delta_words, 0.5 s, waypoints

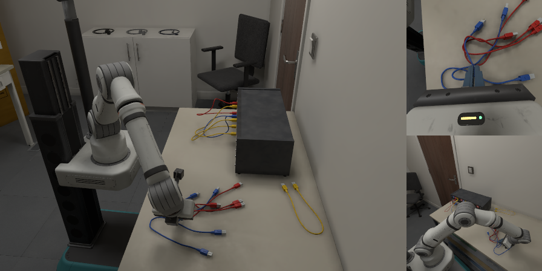R -82 715 723, 8 85 53, 99 0 -16, 2. Base. Camera 745, -1 51 86, 100 1 0

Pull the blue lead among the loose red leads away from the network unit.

R left 12 up 7 near 46 cw 2 close 2
